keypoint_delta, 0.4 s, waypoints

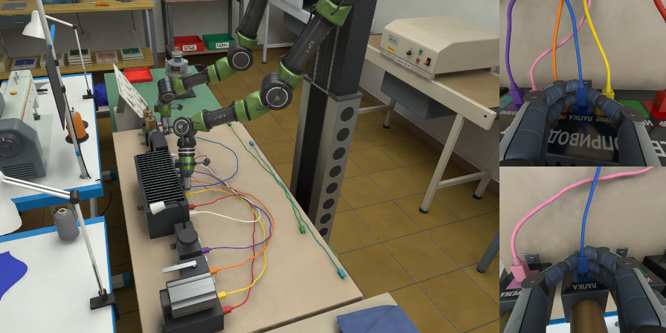R -359 919 1564, 0 99 -12, 42 -11 -90, 7, tips 0 -13 145, 12 9 146, -12 12 147. L -204 904 1134, -8 99 12, 20 13 -97, 8, tips 0 12 144, 12 -12 146, -12 -14 147. Base. Camera 1768, 2 58 82, 100 -4 0

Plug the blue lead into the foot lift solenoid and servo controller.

R476498491503499491497501505t500520490i500486493m500481492 L477498492497499507499501493t500482491i500515493m500518492 B500500500
